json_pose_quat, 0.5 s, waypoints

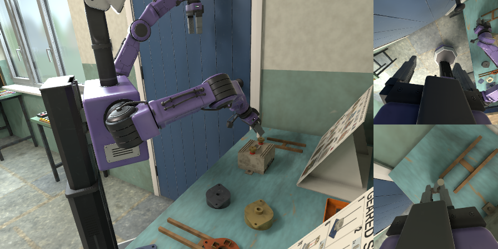R 675 -14 46, 58 -1 -82, -2 -100 0, 22. L 509 300 503, 0 0 -100, 0 -100 0, 94. Base. Camera 25 -925 543, 29 88 -37, 94 -34 -8
{"right": {"position": [0.675, -0.014, 0.046], "rotation": [0.004, 0.953, -0.010, 0.304], "gripper": 0.022}, "left": {"position": [0.509, 0.300, 0.503], "rotation": [0.000, -1.000, 0.000, -0.001], "gripper": 0.094}, "base": [0.000, 0.000, 0.000]}

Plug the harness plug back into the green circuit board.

{"right": {"position": [0.674, -0.015, 0.105], "rotation": [0.004, 0.952, -0.010, 0.305], "gripper": 0.000}, "left": {"position": [0.508, 0.300, 0.503]}}
